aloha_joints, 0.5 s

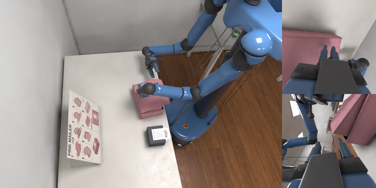R joints 14 5 71 86 -108 -37, 422 -82 923, -8 100 0, 39 4 -92, 58. L joints -8 18 89 26 -95 19, 559 47 914, 11 -46 -88, 7 -88 47, 14. Torso joints 724. Base. Camera 761 772 2180, -14 -48 -87, -98 19 5
[-0.144, 0.309, 1.554, 0.459, -1.657, 0.333, 0.15, 0.242, 0.095, 1.246, 1.497, -1.889, -0.639, 0.62, 0.724, 0.000, 0.000, 0.000]

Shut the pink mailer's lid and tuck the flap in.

[-0.207, 0.430, 1.236, 0.428, -1.385, 0.304, 0.15, 0.231, 0.100, 1.174, 1.475, -1.871, -0.906, 0.32, 0.724, 0.000, 0.000, 0.000]
